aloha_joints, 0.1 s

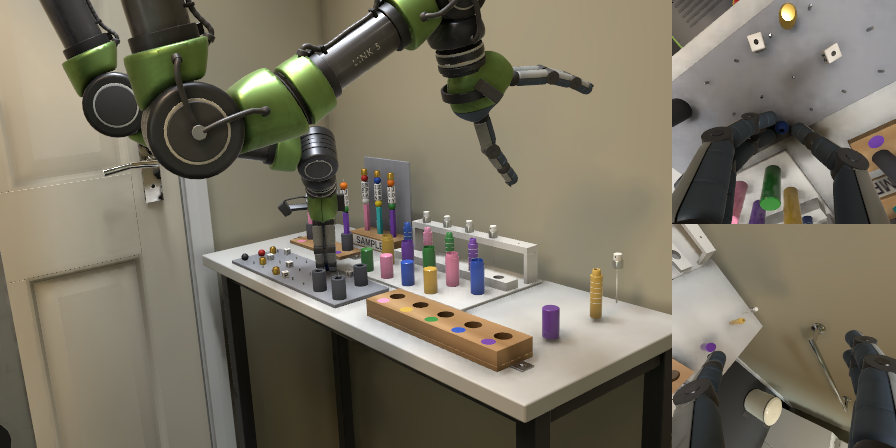R joints 16 2 118 9 -104 13, 578 -349 300, 78 -24 -58, 47 -39 79, 126, tips 0 -75 146, 12 74 147, -12 74 147. L joints -19 12 65 -42 -69 -94, 540 135 25, 1 1 -100, 60 80 2, 16, tips 0 17 146, 12 -16 147, -12 -16 147. Torso joints 779. Base. Camera -174 -952 416, 55 80 -24, 81 -58 -7
[-0.337, 0.204, 1.139, -0.737, -1.201, -1.644, 0.13, 0.000, 0.017, 0.146, 0.012, -0.016, 0.147, -0.012, -0.016, 0.147, 0.282, 0.039, 2.051, 0.156, -1.811, 0.234, 1.00, 0.000, -0.075, 0.146, 0.012, 0.074, 0.147, -0.012, 0.074, 0.147, 0.779, 0.000, 0.000, 0.000]

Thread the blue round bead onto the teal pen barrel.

[-0.338, 0.205, 1.139, -0.738, -1.201, -1.643, 0.04, 0.000, 0.013, 0.146, 0.012, -0.011, 0.147, -0.012, -0.011, 0.147, 0.282, 0.039, 2.051, 0.156, -1.811, 0.234, 1.00, 0.000, -0.075, 0.146, 0.012, 0.074, 0.147, -0.012, 0.074, 0.147, 0.779, 0.000, 0.000, 0.000]
